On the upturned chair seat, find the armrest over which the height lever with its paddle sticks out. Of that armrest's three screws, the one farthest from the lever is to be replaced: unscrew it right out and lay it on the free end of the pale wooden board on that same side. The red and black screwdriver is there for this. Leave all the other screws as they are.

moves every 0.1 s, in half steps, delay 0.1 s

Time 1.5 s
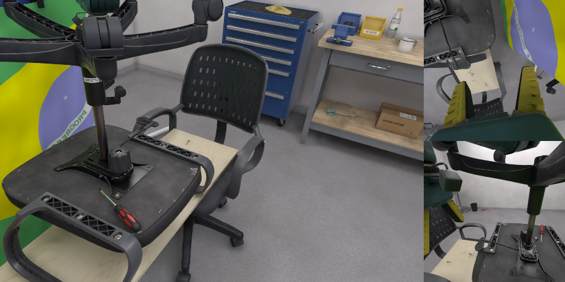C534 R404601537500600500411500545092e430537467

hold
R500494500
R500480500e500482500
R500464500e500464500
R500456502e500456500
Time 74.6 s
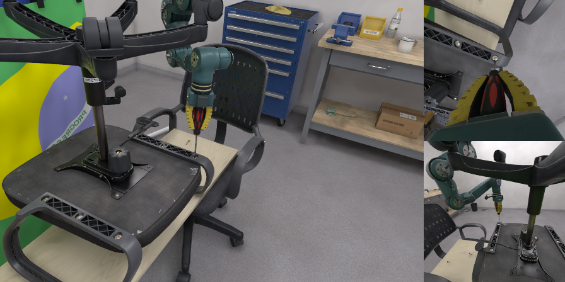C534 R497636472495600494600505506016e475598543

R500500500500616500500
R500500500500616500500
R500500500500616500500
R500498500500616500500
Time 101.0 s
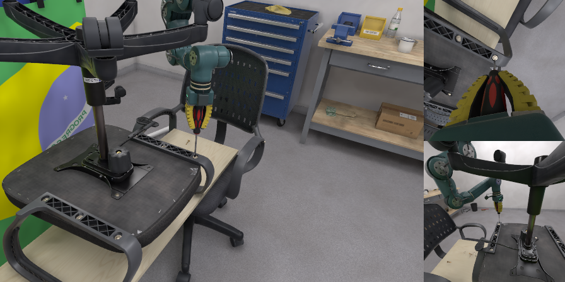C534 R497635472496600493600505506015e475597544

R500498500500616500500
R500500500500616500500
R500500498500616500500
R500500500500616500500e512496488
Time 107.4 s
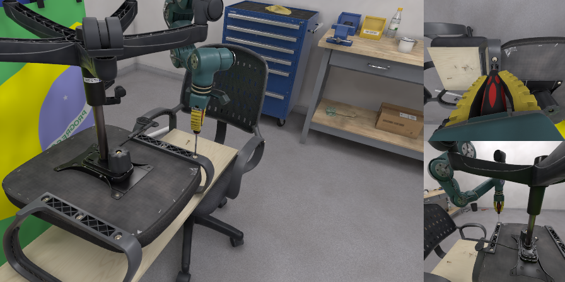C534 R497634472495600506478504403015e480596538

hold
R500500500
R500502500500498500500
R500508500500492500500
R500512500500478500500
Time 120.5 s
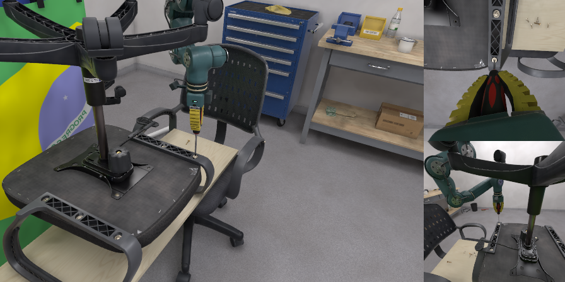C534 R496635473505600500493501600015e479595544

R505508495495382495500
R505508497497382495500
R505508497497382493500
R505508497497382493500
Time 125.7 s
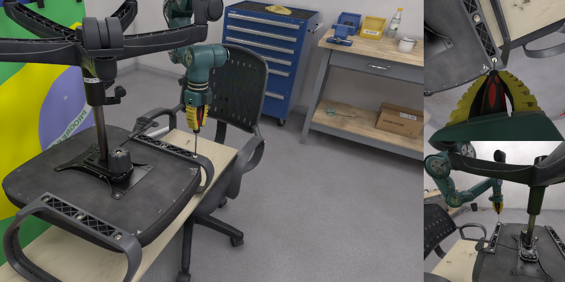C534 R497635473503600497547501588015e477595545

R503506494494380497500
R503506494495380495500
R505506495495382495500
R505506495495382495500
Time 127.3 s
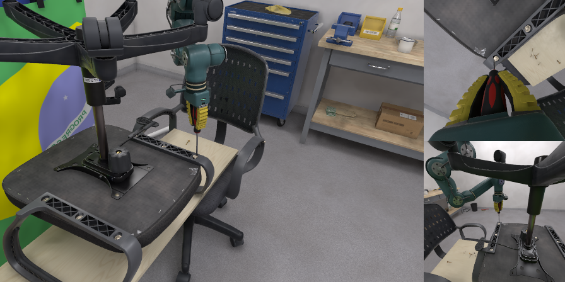C534 R497634472507600499464504593015e480596544

R500500500500616500500
R500500500500616500500
R500500500500616500500
R500500500500616500500
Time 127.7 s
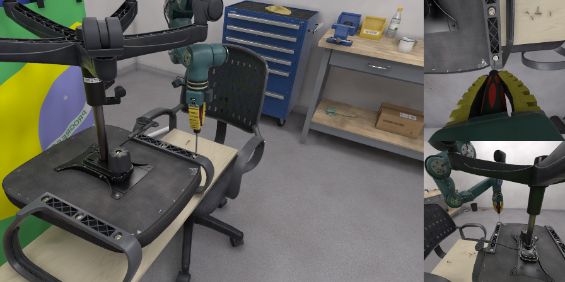C534 R497634472503600494549504587015e476595546

R500500500500616498500
R500498498500616498500
R500498500500616500500
R500500500500616500500
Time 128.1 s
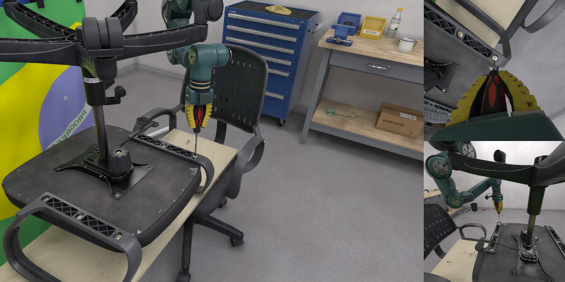C534 R497634472497600493598504517015e475596544

R500500500500616500500
R500500500500616500500
R500500500500616500500
R500500500500616500500
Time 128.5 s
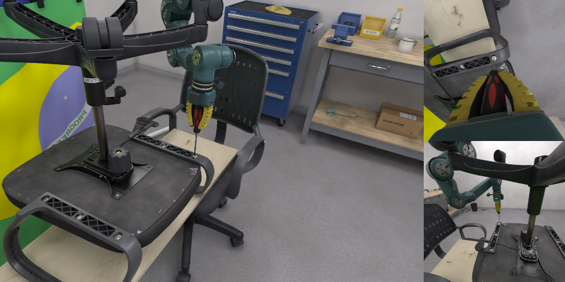C534 R497634472493600498575504434015e477597541

R500498500500616500500
R500498500500616500500
R500500500500616500500
R500500500500590500500
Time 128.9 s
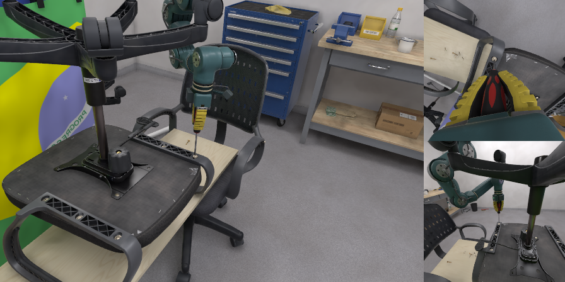C534 R497634472493600503508504400015e479597539

R500500500500544500500
Re499492504
hold
hold
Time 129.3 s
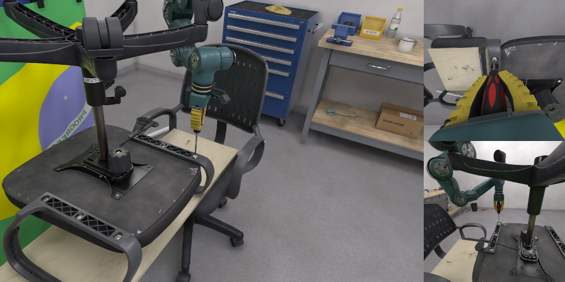C534 R497634472495600505477504403015e480595538

R500508500500492500500
R500514500500478500500
R500512500500440500500e493510505
R498512502498402500500
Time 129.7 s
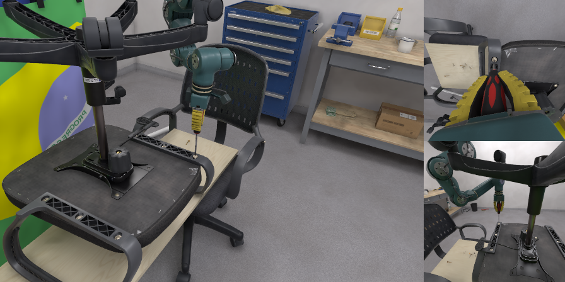C534 R497634472494600504500504400015e479595538

R498510502498386500500
R496508501498382500500
R496508499500382502500
R496508497498382502500
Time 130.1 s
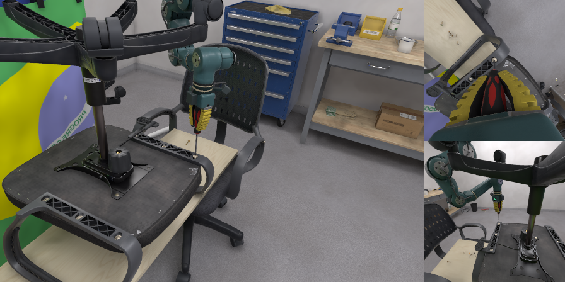C534 R497635472494600499569503428015e477595541

R496508497498382502500
R497508495496382501500
R497508495494382501500
R499508496494382501500
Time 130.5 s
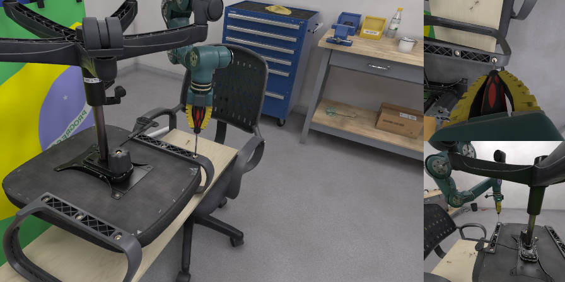C534 R497635473499600496598502519015e476594544

R499508494494382501500
R499508492494382501500
R501508492494382499500
R501508492492382497500
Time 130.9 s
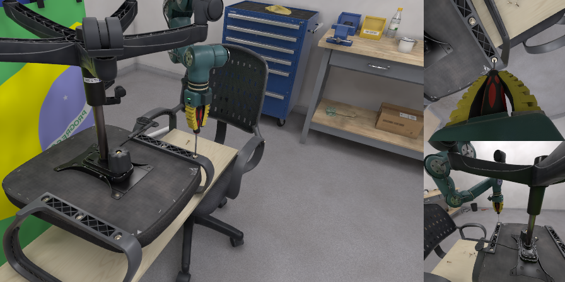C534 R497635473503600497547501588015e477595545

R503508492492382497500
R505508495492380497500
R505508495495380495500
R505506495495382495500
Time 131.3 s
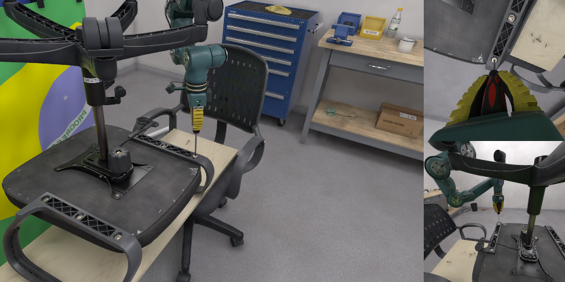C534 R496635473505600501460501592015e480596543

R505506495497382495500
R505508497497382493500
R505508497497382493500
R506506499497390495500
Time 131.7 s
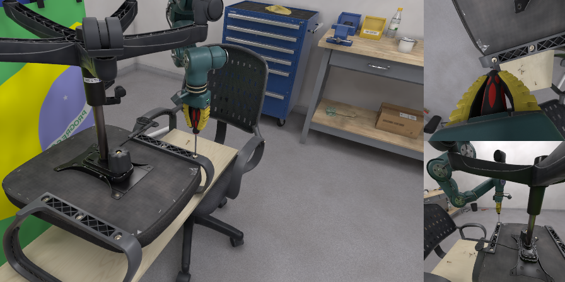C534 R496635472503600506404502527015e481597540

R506500499499440496500e500496500
R504492499499500496500
R504492499499556496500
R504496499499596496500
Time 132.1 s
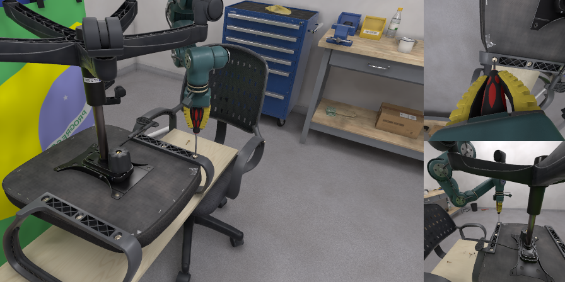C534 R497634472503600505401503512015e481596539

R500498500500614498500
R500498502500616500500
R500500500500616500500
R500500500500616500500
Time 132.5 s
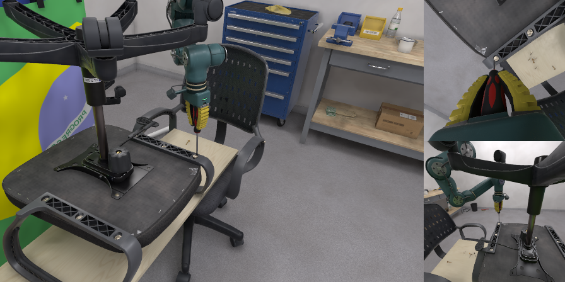C534 R497633472507600499454504589015e480595544

R500500500500616500500
R500500500500614500500
R500500500500616500500
R500500498500616500500
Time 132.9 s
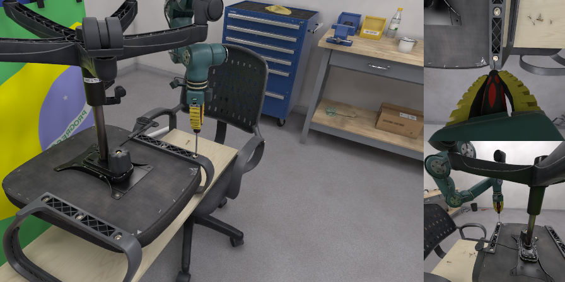C534 R497634472504600494539504592015e477595546

R500500500500616500500
R500500500500616498500
R500500500500616498500
R500500500500616500500
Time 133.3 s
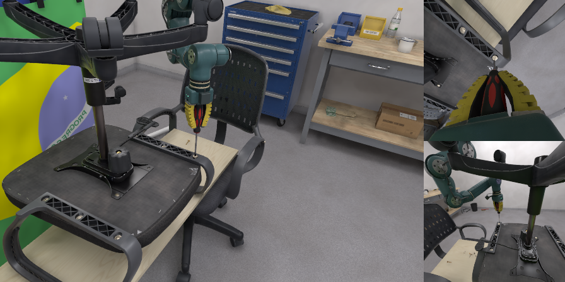C534 R497634472498600493596503528015e475595545

R500498500500616500500
R500500500500616500500
R500500500500616500500
R500498500500616500500
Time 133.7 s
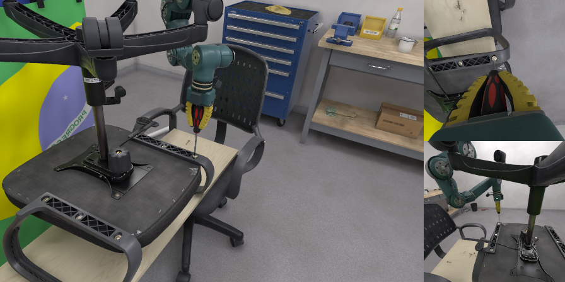C534 R497634472494600497582504443015e476596541

R500500500500616500500
R500500498500616500500
R500500500500616500500
R500500500500608500500
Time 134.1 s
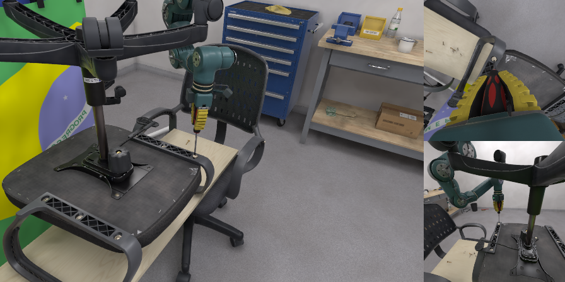C534 R497634472493600502519504402015e478597539

R500500502500568500500
R500498500
R500498500500504500500
R500500500
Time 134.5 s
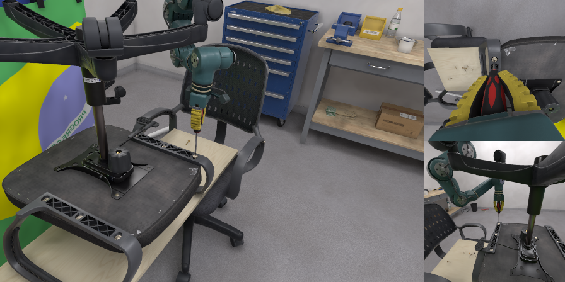C534 R497633472495600505477504403015e480596538

hold
R500500500500498500500
R500506500500492500500
R500512500500478500500
R500512500500440500500
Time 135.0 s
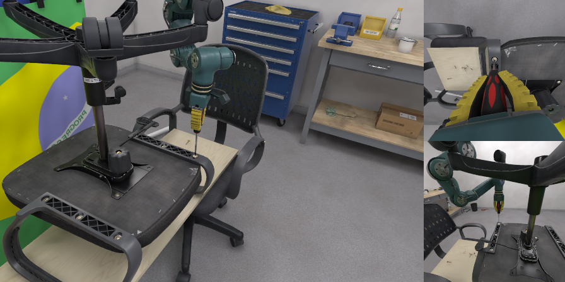C534 R497634472495600505482504402015e480596538

R500512500498402500500
R498512502498386500500
R496506501498384500500
R496506499500382502500
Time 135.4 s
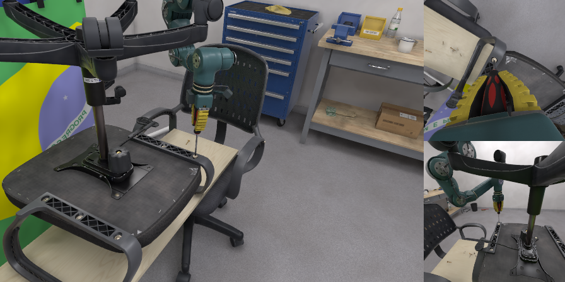C534 R497635472494600500551503414015e477595541

R498508498498382502500
R496508497498382502500
R497506495496382501500
R499506496494382501500
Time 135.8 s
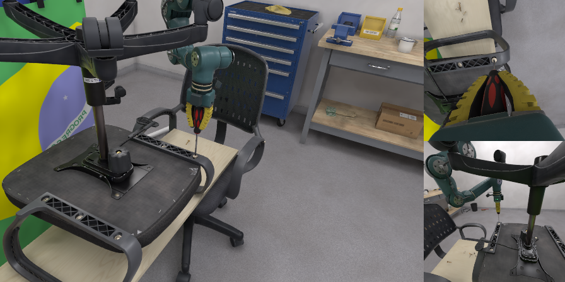C534 R497635473497600497599503486015e476594543

R499506496494382501500
R499506494494382501500
R499506492494382499500
R501506492494382499500
